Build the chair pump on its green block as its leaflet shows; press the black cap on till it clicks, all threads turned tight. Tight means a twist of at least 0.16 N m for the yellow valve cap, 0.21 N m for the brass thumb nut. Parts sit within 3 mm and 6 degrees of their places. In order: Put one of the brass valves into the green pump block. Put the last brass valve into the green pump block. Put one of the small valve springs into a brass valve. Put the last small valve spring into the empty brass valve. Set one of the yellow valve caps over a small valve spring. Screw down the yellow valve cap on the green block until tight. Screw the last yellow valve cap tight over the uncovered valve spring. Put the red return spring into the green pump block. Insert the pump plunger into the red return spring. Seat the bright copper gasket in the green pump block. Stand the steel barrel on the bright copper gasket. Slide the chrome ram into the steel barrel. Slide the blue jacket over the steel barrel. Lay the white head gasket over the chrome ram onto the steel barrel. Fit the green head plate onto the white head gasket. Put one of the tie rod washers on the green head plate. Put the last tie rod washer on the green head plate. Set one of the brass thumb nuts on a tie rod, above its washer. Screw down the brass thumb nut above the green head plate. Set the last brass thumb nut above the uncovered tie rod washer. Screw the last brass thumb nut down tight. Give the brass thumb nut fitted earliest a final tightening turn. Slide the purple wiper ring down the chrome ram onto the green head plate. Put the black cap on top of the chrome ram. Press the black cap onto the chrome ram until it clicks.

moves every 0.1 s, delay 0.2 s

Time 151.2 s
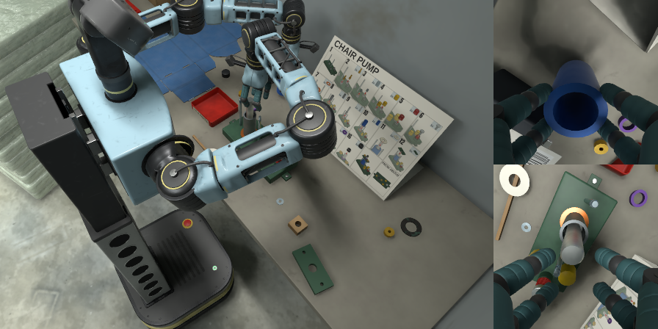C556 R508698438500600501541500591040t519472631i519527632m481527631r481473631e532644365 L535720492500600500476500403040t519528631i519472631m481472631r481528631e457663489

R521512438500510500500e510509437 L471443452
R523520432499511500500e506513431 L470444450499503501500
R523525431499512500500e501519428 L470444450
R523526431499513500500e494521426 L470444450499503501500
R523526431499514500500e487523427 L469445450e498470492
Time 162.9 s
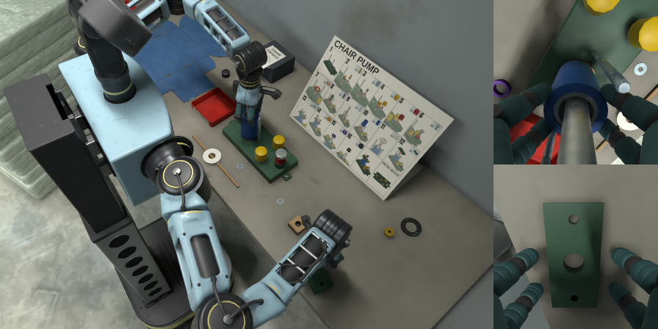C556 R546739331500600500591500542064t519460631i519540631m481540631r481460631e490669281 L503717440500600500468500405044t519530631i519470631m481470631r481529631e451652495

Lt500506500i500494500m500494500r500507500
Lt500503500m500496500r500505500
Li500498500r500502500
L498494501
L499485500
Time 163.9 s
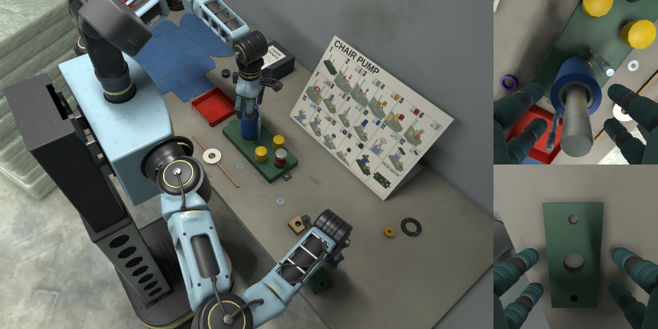C556 R546739331500600500591500542064t519460631i519540631m481540631r481460631e490669281 L503707440500600500468501405056t519536631i519464631m481464631r481536631e450649495

L476475503500503500500
L460494503500506500500e478494515
L447512500500508501500
L442527490500510501500
L445539477500512501500
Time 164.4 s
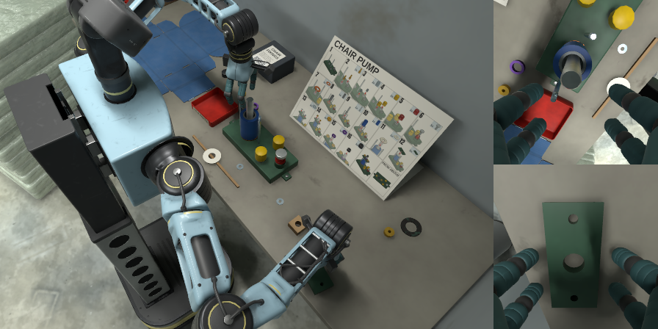C556 R546739331500600500591500542064t519460631i519540631m481540631r481460631e490669281 L495695441501600500464501407057t519537631i519463631m481464631r481536631e445643497

L455547466500513501500
R500500500 L467554460499513501500
L477558461499512501500e531522483
L484562467499512500500e531525481
L489559476499510500500e526525482
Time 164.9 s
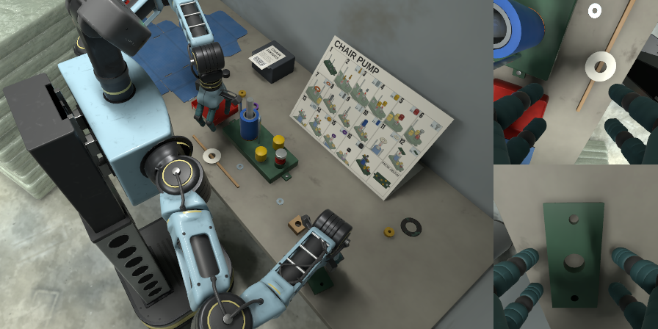C556 R546739331500600500591500542064t519460631i519540631m481540631r481460631e490669281 L477713430500600501449501414057t519537631i519463631m481464631r481536631e444647499

L492553484499508500500
L495543491499506500500
L497533496
L498522499
hold
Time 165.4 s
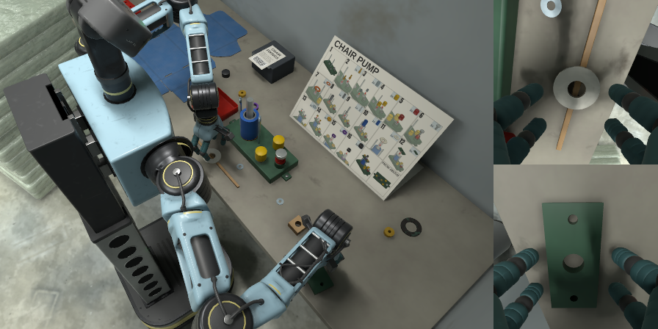C556 R546739331500600500591500542064t519460631i519540631m481540631r481460631e490669281 L473735422499600501438500421057t519537631i519463631m481464631r481536631e454657492

hold
hold
hold
L499505500500501499500
L500511500
L500515500
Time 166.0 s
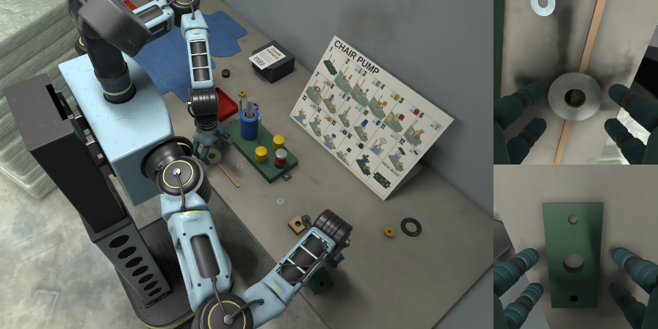C556 R546739331500600500591500542064t519460631i519540631m481540631r481460631e490669281 L473739421500600500438500422057t519537631i519463631m481464631r481536631e455660492

L500515500
L499511500
hold
hold
Lt500495500i500505500m500505500r500495500
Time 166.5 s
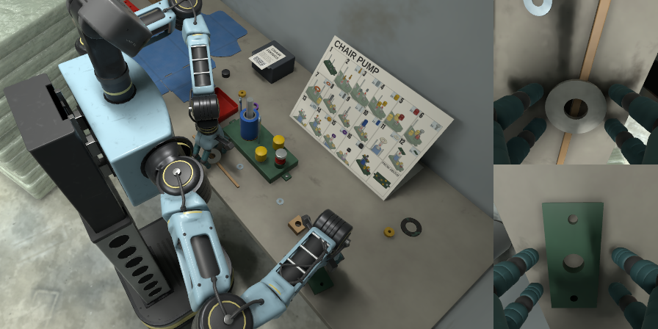C556 R546739331500600500591500542064t519460631i519540631m481540631r481460631e490669281 L474744421500600500437500422057t519537631i519463631m481464631r481536631e456663491

hold
Lt500495500i500505500m500505500
Lt500495500i500505500m500505500r500495500
Lt500495500i500505500m500505500r500495500
Li500505500m500505500
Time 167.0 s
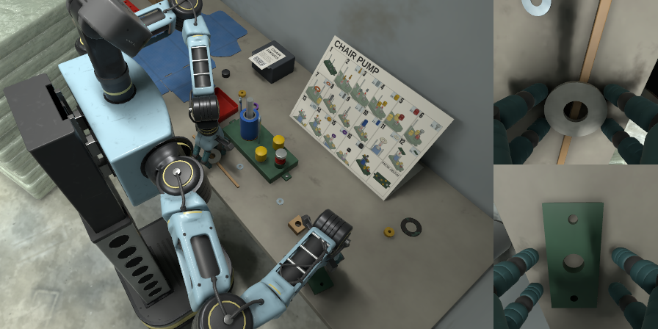C556 R546739331500600500591500542064t519460631i519540631m481540631r481460631e490669281 L474745421500600500437500422048t519532631i519468631m481468631r481532631e456663491

Lt500501500i500505500m500499500r500495500
Li500505500m500499500r500495500
Lt500498500i500502500m500503500r500498500
Lt500494499i500507498m500509498r500493498
Lt500490498i500512497m500514497r500488497
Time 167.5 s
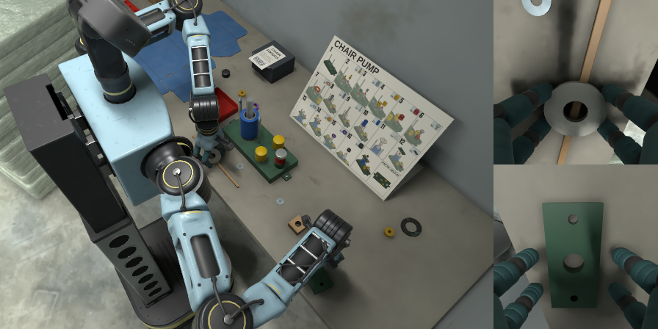C556 R546739331500600500591500542064t519460631i519540631m481540631r481460631e490669281 L474745421500600500437500422042t519531631i519472631m481468631r481528631e456663491

Li500514496m500515497r500486496
L498498500m500514497
L498489500r500487497
L499478501
L500463501
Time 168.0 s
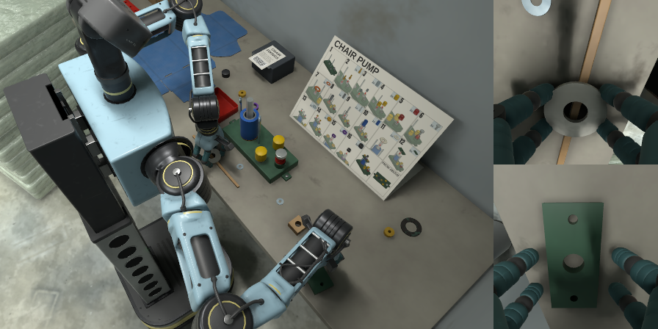C556 R546739331500600500591500542064t519460631i519540631m481540631r481460631e490669281 L474744421500600500437500422038t519528630i519474631m481471631r481527631e456663491

L501451502
L502440502
L504433504
L508429506
L512429509
